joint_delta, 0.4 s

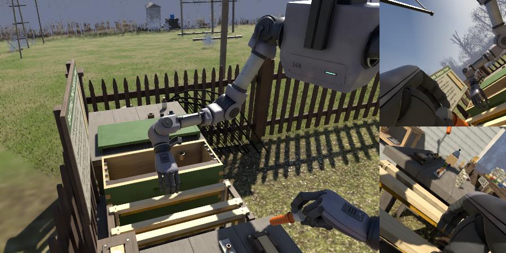R joints 16 15 79 61 -81 -75, 506 -235 80, 7 20 -98, 32 92 21, 35, tips 15 22 124, 23 72 125, 5 72 126, -13 72 122, -33 73 109. L joints 7 43 99 122 -74 -79, 457 244 294, 21 -69 -69, -7 70 -71, 16, tips 14 -31 124, 22 -60 124, 5 -64 125, -12 -43 56, -28 -40 51. Torso joints 606. Base. Camera 956 468 783, -53 -70 -47, -80 61 -1

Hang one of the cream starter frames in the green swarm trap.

R514487418497537442493t500504500i500496500m500495500r500495500l501496500 L500500500500500500485t505466485i498520491m500516493r500501501l500501501 B500500500
